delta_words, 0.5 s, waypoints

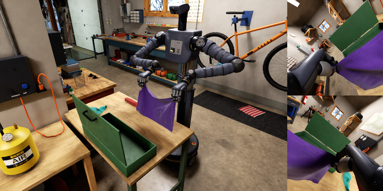R -24 589 1288, -27 92 -27, -66 -38 -65, 0, tips 18 40 124, 21 51 126, 7 47 125, -12 47 122, -28 49 109. L 196 589 1049, -24 92 -30, 70 38 60, 0, tips 15 -43 124, 23 -53 126, 3 -48 125, -13 -47 122, -28 -49 110. Base. Camera 926, -1 46 89, 100 2 0

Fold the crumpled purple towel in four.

R right 31 down 15 away 35 tipnear 5 tipleft 6t502531484i498480491m497491495r500500500l500501500 L right 38 down 9 away 27 tipnear 5 tipleft 6t504471484i496522489m501506497r500500500l500500500 B500500500
